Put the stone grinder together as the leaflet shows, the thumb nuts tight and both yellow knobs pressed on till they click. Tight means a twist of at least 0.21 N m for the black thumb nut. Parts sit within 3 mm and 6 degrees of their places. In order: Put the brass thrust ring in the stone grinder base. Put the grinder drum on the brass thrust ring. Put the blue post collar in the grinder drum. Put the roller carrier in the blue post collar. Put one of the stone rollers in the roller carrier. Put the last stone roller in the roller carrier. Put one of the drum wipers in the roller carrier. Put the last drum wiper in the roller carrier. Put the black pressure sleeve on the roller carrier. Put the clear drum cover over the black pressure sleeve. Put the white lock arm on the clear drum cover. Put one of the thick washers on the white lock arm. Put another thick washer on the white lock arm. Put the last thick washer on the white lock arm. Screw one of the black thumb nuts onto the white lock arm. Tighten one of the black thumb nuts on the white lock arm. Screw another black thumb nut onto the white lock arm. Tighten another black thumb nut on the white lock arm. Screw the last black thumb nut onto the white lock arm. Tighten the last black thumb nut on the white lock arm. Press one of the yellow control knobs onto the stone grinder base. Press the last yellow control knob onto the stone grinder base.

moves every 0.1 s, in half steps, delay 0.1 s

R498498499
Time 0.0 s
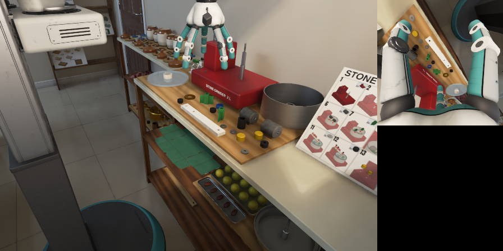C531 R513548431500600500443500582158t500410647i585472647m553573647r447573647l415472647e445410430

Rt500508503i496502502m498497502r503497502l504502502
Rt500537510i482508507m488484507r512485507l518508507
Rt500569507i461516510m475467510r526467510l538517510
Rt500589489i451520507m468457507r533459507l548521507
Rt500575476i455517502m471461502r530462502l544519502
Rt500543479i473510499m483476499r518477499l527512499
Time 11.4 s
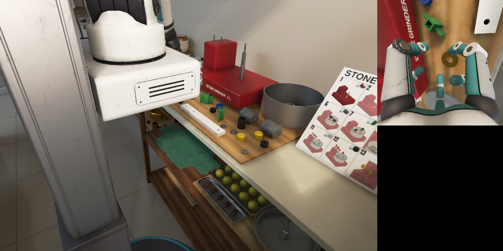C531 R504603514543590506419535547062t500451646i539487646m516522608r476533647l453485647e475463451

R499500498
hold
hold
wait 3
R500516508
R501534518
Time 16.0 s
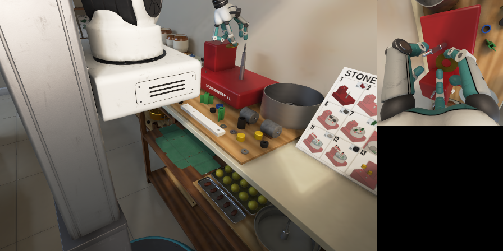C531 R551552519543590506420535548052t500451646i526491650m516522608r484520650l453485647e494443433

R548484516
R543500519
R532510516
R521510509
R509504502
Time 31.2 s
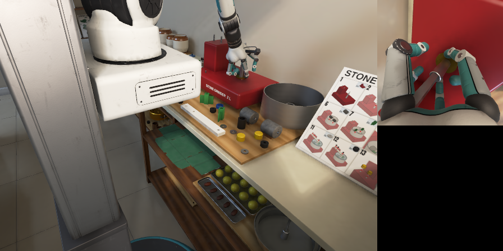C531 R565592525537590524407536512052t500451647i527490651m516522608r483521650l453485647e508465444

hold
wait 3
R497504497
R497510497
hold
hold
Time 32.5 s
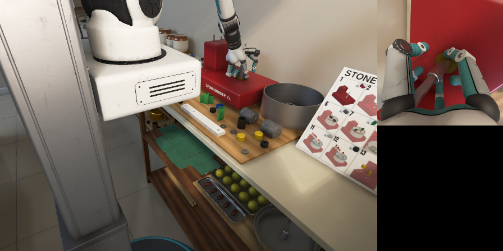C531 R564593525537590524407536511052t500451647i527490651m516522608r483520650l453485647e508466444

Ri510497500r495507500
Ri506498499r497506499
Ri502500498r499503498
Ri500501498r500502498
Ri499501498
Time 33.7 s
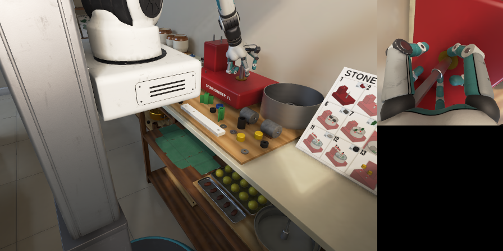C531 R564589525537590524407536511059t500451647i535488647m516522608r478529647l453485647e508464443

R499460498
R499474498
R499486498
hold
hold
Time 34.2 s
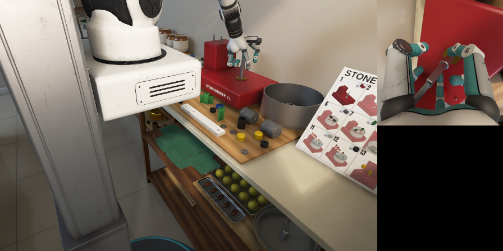C531 R564581525537590524407535511059t500451647i535488647m516522608r478529647l453485647e506458441

hold
Rt500498501i502499501m501501504r499502501l498500501
Rt500489503i515495504m506508521r491513503l489497502
Rt500476503i530490504m520527537r482526504l476492502
Rt500469500i543486499m529540532r474537499l472491500
Rt500472497m530542515l473491497
Ri522493495m519526502r486519495
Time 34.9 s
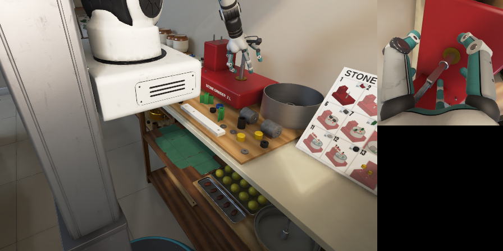C531 R564581525537590524407535511129t500422649i570477651m539553647r457560650l427476649e506458441

Ri510497497l491497498
Rm503504499
Rt500499500
Rt500498500
R499492496t500499500
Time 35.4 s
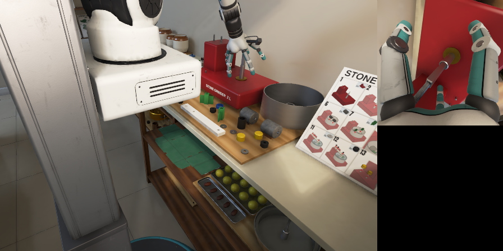C531 R564581525537590524407535511158t500410647i585472647m553572646r448572646l414472647e506458441

R501476496499504502500
R501456496497510503500
R504446493497518505500
R507446488496524507500
R516450483496528509500
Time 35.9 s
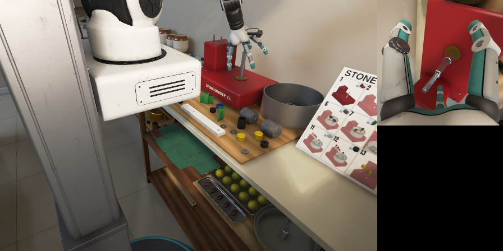C531 R565573524536591518408533520158t500410647i585472647m553573646r447573646l414472647e505455439

R518456476497532511500
R522466469497532511500
R528474465497532511500
R534484459497534513500
R538492452497536513500
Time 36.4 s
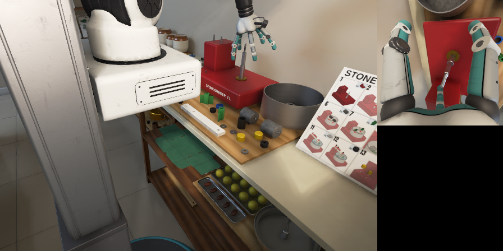C531 R571564517530595506414525545158t500410647i585472647m553573646r447573646l414472647e508453436

R544502444499538513500
R549508438500538515500
R555518430500540516500
R558526427502542516500
R560532425504542513500
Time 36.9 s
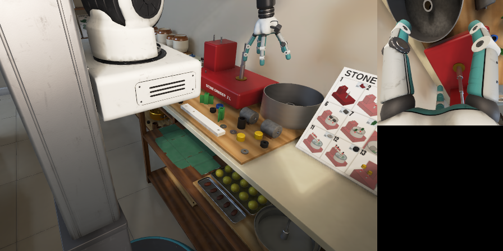C531 R584567501517598497434514574158t500410647i585472647m553573646r447573646l414472647e517456432

R561538422504540513500
R561540422506538513500
R559544423508538512500
R551540432507532509500
R543532444504526507500
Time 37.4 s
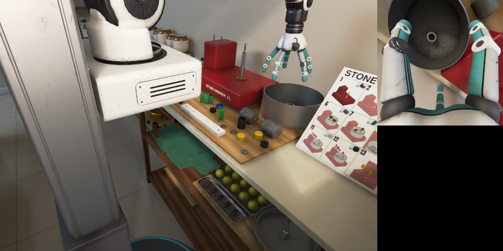C531 R600578481503600498464503593158t500410647i585472647m553573646r447573646l414472647e530463425

R528522461504518505500
R518514474503512503500
R508506485
hold
hold
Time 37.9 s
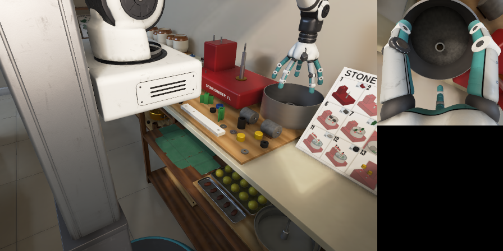C531 R606583474500600500475500597158t500410647i585472647m553573646r447573646l414472647e537467421

hold
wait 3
R499518496
R499538496
R501556496
R501564496
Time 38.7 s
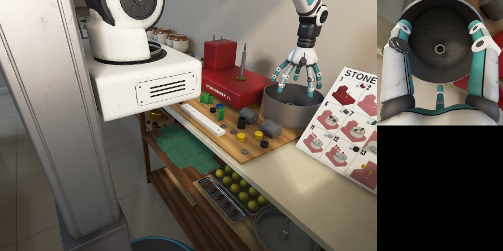C531 R606588474500600500475500597158t500410647i585472647m553573646r447573646l414472647e537470422

R499558496
R499546498
R497532497
R497520497
R499508498
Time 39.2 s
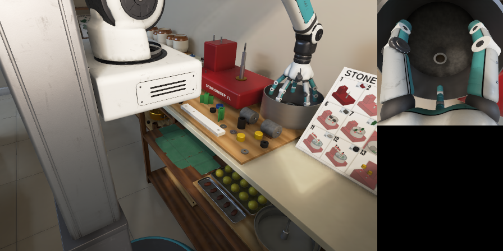C531 R606602474500600500475500597158t500410647i585472647m553573646r447573646l414472647e540479424

hold
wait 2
Rt500499499i502499499m501502499r499502499l499499499
Rt500491495i509497496m505508496r494508496l492497496
Rt500482488i519494489m511516489r489516489l482494489
Rt500479486i523493485m514519485r486519485l477493485
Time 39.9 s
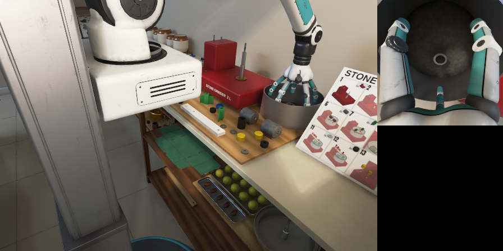C531 R606603474500600500475500597158t500404644i590470644m556577644r444577644l410470644e540480424

Rt500484487i519494486m512516486r488516486l481494486
Rt500487490r491512489
Rt500487489i515495488m510513488r490514487l484495487
Rt500484487i517495486m511515485r488516485l481494485
Rt500482485i519494483m513517483r487518482l479494482
Rt500480484i521494481m514519480r485520479l476493480
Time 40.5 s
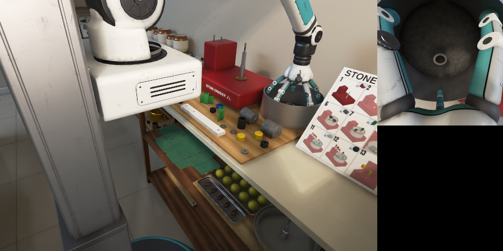C531 R606603474500600500475500597158t500395635i599467639m561584639r439583640l402468639e540480424

Rt500479483i524493478m516521477r484522476l474493477
Rt500477482i526492477m517523474r483524473l472492474
Rt500475479i527492473m518525470r481526468l470491470
Rt500473476i530491469m519526467r480528465l469491468
Rt500471474i531491466m520527464r479529462l466490463
Rt500470472i532490465m521529462r478530460l464490460
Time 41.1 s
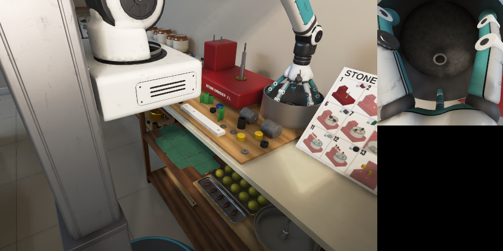C531 R606602474500600500475500597158t500395634i599467640m560584641r440583642l402467641e540480424

Rt500468470i534490462m522529460l463489457
Rt500467469i535490459r479530460l462489456
Rt500467468m521529461r479529461l463490458
Rt500466467i535490459m521529461r479529462l463490457
Rt500466466m521529462r479529462l462490456
Rt500465465m520528462r480529463
Rt500465463m520528462r480529463
Rt500465464m520528463r480528463l462490455
Rt500465464m520528464r481528464
Rt500465464i535491460m519528464r481528465
Rt500465464m519527464r481528465l461491454
Rt500465464i535492460m519527465r482528465
Rt500465464m519527465r482527466
Rt500465464m518527466r482527466l461491453
R500494494t500465464m518527466r483527467l460491453
R500482494t500465464i535493460m518526466r483527467
R501464496t500465464m517526467r484526467l460492452
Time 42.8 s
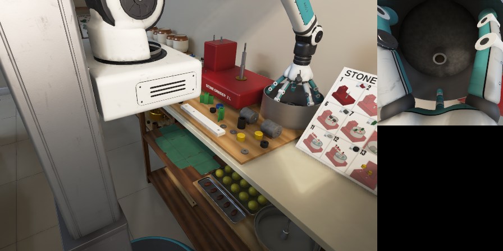C531 R606603474499600501475499597158t500394633i599466639m561582641r440581642l402466640e540480424

R499436498t500465464m517526467r484526468l460492452
R500410500t500466464i535494461m516526467r484526468l459492451
R499392498499500498500t500466465m516526468r485526469
R499382498t500466464i535495461m516525468r485526469l459493450
R500376500t500466465m515525469r486525470
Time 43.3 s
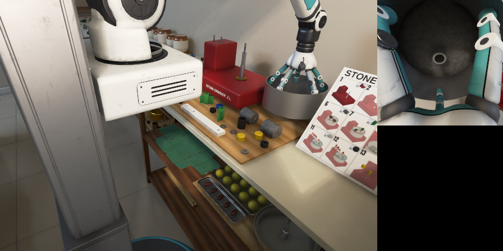C531 R606588474500600500476500597158t500393632i599465639m560581642r440581643l402465639e537469422

R500376500t500466465m515525470r486525470
R497378503t500466465i535496462m514524470r486525470
R493380506500498500500t500466465m514524471r487525470
R487390512500496500500t500466465m514524470r487526470l459493450
R484402517500494500500t500466465m514524470r487526470
